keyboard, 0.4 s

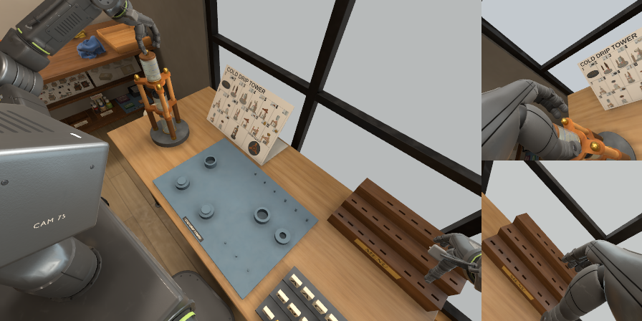R 426 484 129, 0 100 0, 66 0 75, 81, tips 13 -10 103, 18 89 104, 3 90 105, -11 90 102, -24 88 86. L -279 342 726, 0 100 1, -42 1 -91, 40, tips 13 -13 104, 20 -65 105, 5 -65 105, -8 -34 55, -18 -32 49. Base. Camera 820, 2 78 62, 100 -3 0

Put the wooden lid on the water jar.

L> d2 s2
